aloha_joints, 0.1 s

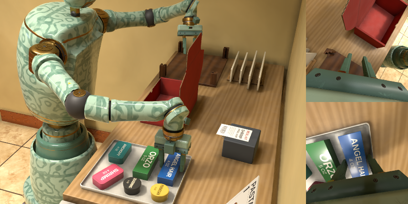R joints 95 46 -82 65 117 -106 -34, 630 -378 28, 1 0 -100, 100 -5 1, 58. L joints 89 57 -53 98 136 -114 5, 553 270 178, 13 -41 -90, -96 -29 0, 32. Torso joints 208. Base. Camera 830 -1368 832, -23 84 -49, 96 27 2
[1.545, 0.989, -0.922, 1.702, 2.381, -1.998, 0.087, 0.29, 1.653, 0.795, -1.429, 1.133, 2.039, -1.854, -0.601, 0.53, 0.208, 0.000, 0.000, 0.000]

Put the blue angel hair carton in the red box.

[1.545, 0.989, -0.922, 1.702, 2.381, -1.998, 0.087, 0.29, 1.653, 0.797, -1.428, 1.136, 2.040, -1.854, -0.601, 0.14, 0.208, 0.000, 0.000, 0.000]
